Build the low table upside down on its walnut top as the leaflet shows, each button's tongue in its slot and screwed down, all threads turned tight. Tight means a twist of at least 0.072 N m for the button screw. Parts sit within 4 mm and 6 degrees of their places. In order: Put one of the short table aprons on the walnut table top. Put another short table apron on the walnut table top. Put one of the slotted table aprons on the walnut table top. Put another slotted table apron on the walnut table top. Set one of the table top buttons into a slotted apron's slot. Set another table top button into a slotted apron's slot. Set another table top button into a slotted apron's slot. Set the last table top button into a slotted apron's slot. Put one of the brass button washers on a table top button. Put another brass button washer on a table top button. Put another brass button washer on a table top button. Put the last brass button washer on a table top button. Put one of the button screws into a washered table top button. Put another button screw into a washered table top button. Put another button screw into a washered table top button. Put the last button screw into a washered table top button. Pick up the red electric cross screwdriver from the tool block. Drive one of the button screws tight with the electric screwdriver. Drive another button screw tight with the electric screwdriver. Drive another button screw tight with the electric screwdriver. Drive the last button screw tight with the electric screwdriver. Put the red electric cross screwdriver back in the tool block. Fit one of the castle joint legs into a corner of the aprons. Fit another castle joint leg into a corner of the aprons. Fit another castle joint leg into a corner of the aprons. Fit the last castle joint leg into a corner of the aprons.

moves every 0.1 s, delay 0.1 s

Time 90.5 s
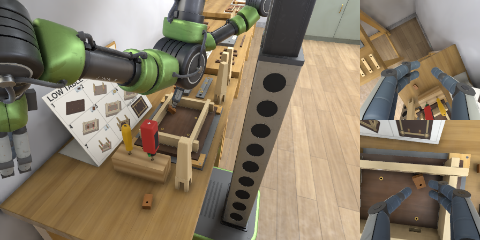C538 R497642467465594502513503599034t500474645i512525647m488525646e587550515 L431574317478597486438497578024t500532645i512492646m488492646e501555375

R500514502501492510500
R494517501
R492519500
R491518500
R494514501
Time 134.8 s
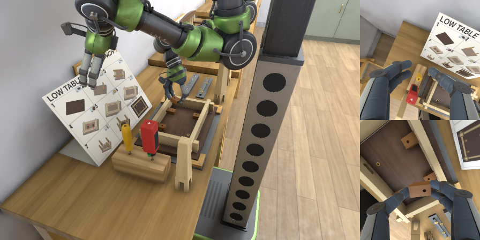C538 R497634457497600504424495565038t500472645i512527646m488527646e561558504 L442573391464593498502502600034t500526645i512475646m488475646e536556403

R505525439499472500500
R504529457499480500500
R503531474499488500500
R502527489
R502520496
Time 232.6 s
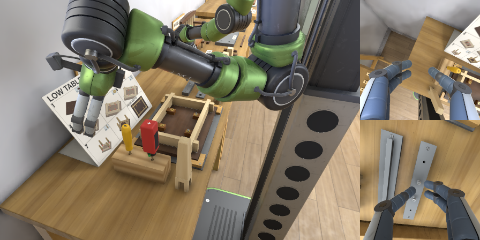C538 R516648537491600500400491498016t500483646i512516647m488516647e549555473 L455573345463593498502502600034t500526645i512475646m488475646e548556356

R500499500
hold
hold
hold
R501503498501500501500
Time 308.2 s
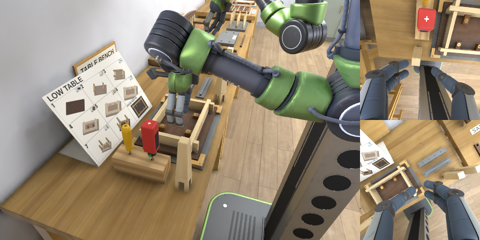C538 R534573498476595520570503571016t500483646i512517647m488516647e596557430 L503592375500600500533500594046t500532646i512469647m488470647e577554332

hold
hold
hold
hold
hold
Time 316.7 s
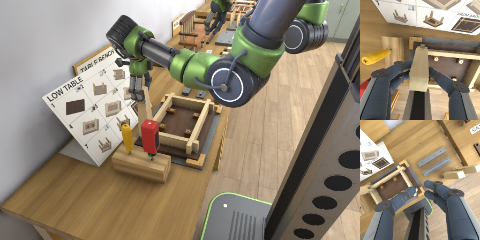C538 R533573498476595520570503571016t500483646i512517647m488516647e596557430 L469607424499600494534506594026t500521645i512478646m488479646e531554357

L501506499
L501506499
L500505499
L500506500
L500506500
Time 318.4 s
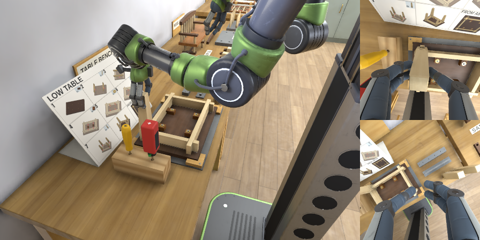C538 R533574498476595520570503571016t500483646i512517647m488516647e596557430 L468613424499600494534506594026t500521645i512479646m488479646e531554357

Lt500484495m500515495
Lt500492498i500507498m500507498
Lt500501500i500499500m500499500
Lt500502500i500498500m500498500
Lt500503500i500497500m500497500
Lt500503500i500497500m500497500
Lt500507500i500493500m500493500
hold
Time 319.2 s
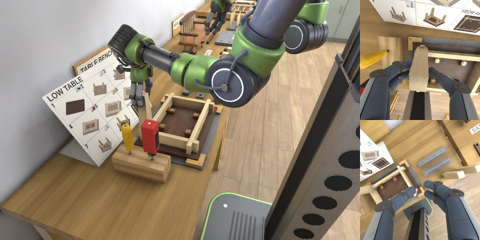C538 R533574498476595520570503571016t500483646i512517647m488516647e596557430 L468613424499600494534506594033t500525645i512475646m488475647e531554357

Lt500505500
hold
hold
L501498499
L501494499
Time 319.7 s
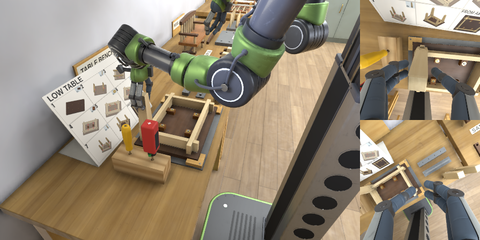C538 R533573498476595520570503571016t500483646i512517647m488516647e596557430 L469613424499600494534506594045t500532645i512469647m488469647e531554357

L501484499
L501471499
L500465500
L500466500
L501475499
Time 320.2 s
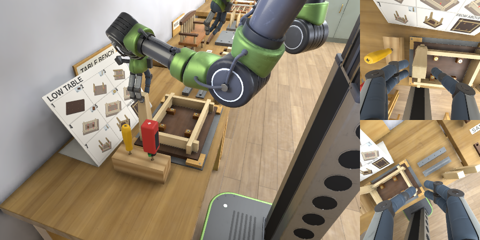C538 R533573498476595520570503571016t500483646i512517647m488516647e596557430 L468604424498600494534506594046t500532645i512469647m488469647e531554357

L501486499
L501494499
hold
hold
R502500500500501500500
R505503506498504500500t500491500i500508499m500509500
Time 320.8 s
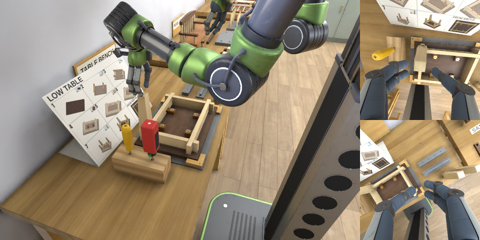C538 R533573498476595520570503571016t500483646i512517647m488516647e596557430 L468599424499600494534506594046t500532645i512469647m488469647e530554357

R510507514496510500500t500485500i500514499m500515500
R519514527493519499500
R527520540490527498500
R534525550488534498500i500504500
R537528555487537497500
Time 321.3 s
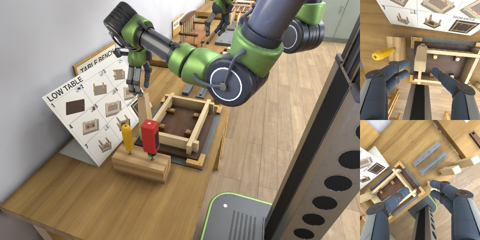C538 R539578505480597517582507557044t500469646i512529646m488529647e593557432 L469599424499600494534506594046t500532645i512469647m488469647e530554357

R539529556488539496500
R539529557489540495500
R539529557490541494500
R538530556491540493500
R536530552493538492500
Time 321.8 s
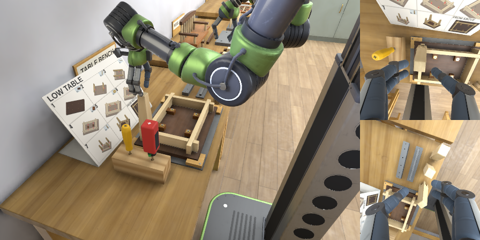C538 R554590529492599506600508503046t500468646i512531646m488531647e588558444 L469599424499600494534506594046t500532645i512469647m488469647e530554357

R532529547495534492500
R524524535497525494500
R516518522499517496500
R508510510
hold
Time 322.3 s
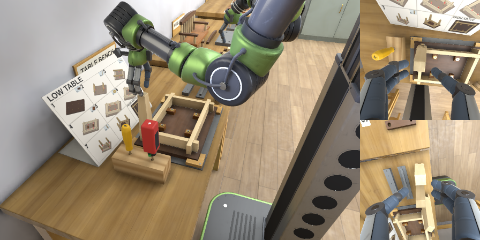C538 R567602548502600498591497459046t500468646i512531646m488531647e588558456 L469599424499600494534506594046t500532645i512469647m488469647e530554357

hold
R501499499500500500500
hold
hold
hold
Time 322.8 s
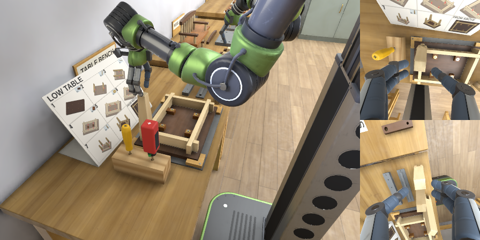C538 R568603549503600499590497456046t500468646i512531646m488531647e587558456 L469599424499600494534506594046t500532645i512469647m488469647e530554357

hold
R500499498
hold
hold
hold
R501506499
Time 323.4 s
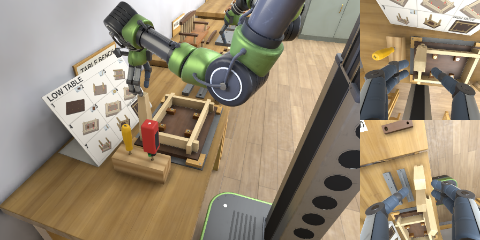C538 R568603549503600498590497456046t500468646i512531646m488531647e588558456 L469599424499600494534506594046t500532645i512469647m488469647e530554357

R501514498
R500524498500499500500
R500529498
R500531498
R501529498
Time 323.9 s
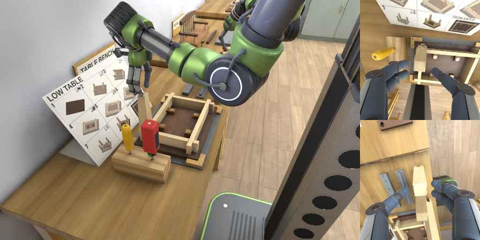C538 R567611548503600498590496457046t500468646i512531646m488531647e588558456 L469599424499600494534506594046t500532645i512469647m488469647e530554357

R501522498
R501514499
hold
R500502499
hold
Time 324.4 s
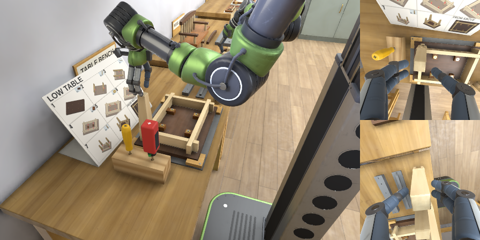C538 R568619548503600498590496457046t500468646i512531646m488531647e588558455 L469599424499600494534506594046t500532645i512469647m488469647e530554357

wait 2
Rt500505500i500496500m500496500
Rt500506500m500495500
Rt500506500i500495500m500495500
Rt500506500i500496500m500495500
Rt500506500i500496500m500495500
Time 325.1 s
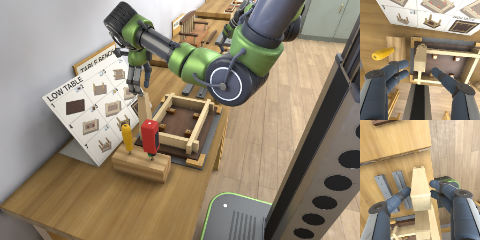C538 R567619548503600498590497457035t500474646i512527646m488526647e588558455 L469599424499600494534506594046t500532645i512469647m488469647e530554357

Rt500506500i500496500m500495500
Rt500501500i500496501m500499500
Rt500502499i500500501m500499499
Rt500509497i500495499m500493498
Rt500517494i500490496m500487496
Rt500521492i500485495m500484495
R501497499t500519492i500485495m500484495
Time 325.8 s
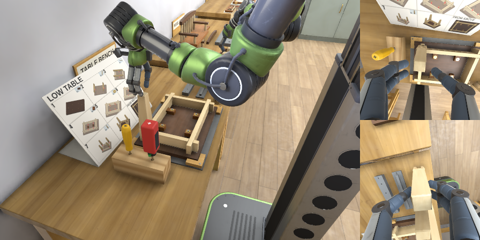C538 R567619548503600498590496457026t500480645i512523647m488523647e588558455 L469599424499600494534506594046t500532645i512469647m488469647e530554357

R501494499t500519492i500485495m500483495
R501488499
R501480498
R500464498501498500500
R499446498500497500500
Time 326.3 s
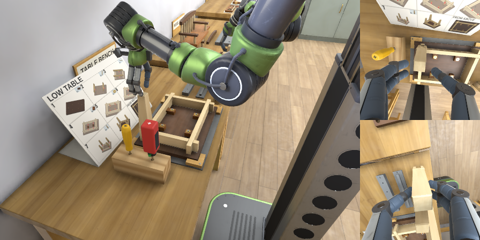C538 R567615548503600498590497457026t500480645i512523647m488523647e588558455 L469599424499600494534506594046t500532645i512469647m488469647e530554357

R498431499500495500500
R498423499500494500500
R497419499500494500500
R496418498500493500500
R493421497500493500500
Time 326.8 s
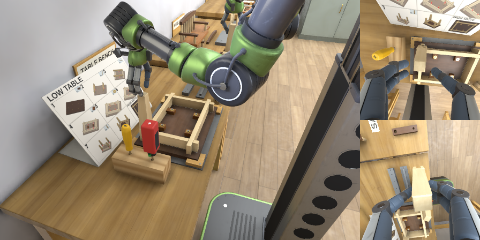C538 R566586548503600500593497464026t500480645i512523647m488523647e587557459 L469599424499600494534506594046t500532645i512469647m488469647e530554357

R488427493500492501500
R476444484500490501500
R463462473501487502500
R450482462501483501500
R443495454500479501500
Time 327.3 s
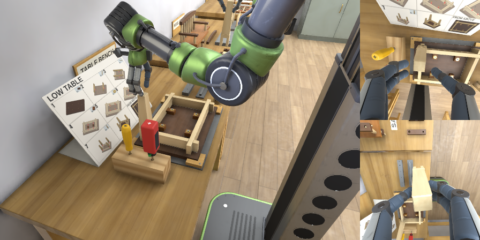C538 R557561543502600501597498478026t500480645i512523647m488523647e585555469 L469599424499600494534506594046t500532645i512469647m488469647e530554357

R441509450500475500500
R442518450500470501500
R444528450499466500500
R446534451499463500500t500518493i500484494
R447538451499461500500
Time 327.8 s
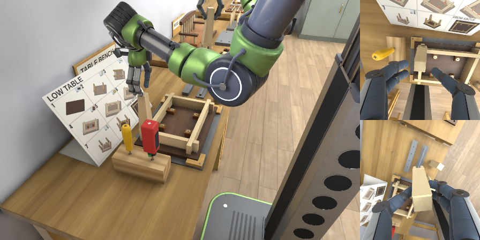C538 R532567523502600502598498519026t500480645i512523647m488523647e581557460 L468599424499600494534506594046t500532645i512469647m488469647e530554357

R447539451500460501500
R446539451500460501500
R446538451500460500500
R445538451500460500500
R446538453500461500500
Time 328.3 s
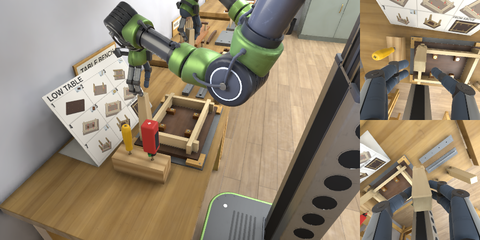C538 R509584503502600503572497569026t500480645i512523646m488523647e579557455 L469599424499600494534506594046t500532645i512469647m488469647e531554357

R452537457500465501500
R460535464500470501500
R474529475500480500500
R486520485500488500500
R496511493
